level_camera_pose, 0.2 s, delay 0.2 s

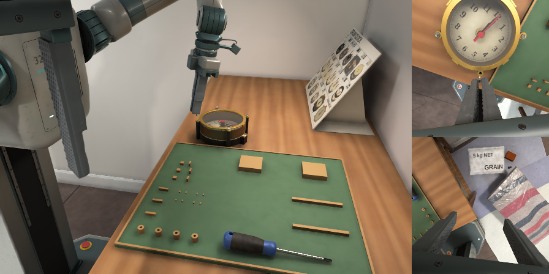R -156 161 216, 0 100 0, -74 0 -67, 92. L -33 403 915, -19 98 -7, 34 0 -94, 8. Base. Camera 508, 0 48 88, 100 0 0
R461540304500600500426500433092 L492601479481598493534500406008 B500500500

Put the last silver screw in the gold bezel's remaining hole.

L492601479482598493534500406000
